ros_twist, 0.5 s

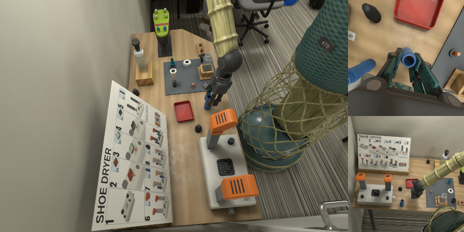R 582 -86 65, 17 -3 -98, -21 -98 -1, 28. Base. Camera 878 317 754, -13 -49 -86, -93 36 -7

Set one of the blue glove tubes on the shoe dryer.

twist: {linear: {x: -0.015, y: 0.077, z: 0.154}, angular: {x: 0.00, y: 0.01, z: -0.04}}
gripper: {position: 0.018}
cmd_vel: {linear: {x: 0.000, y: 0.000}, angular: {z: 0.000}}
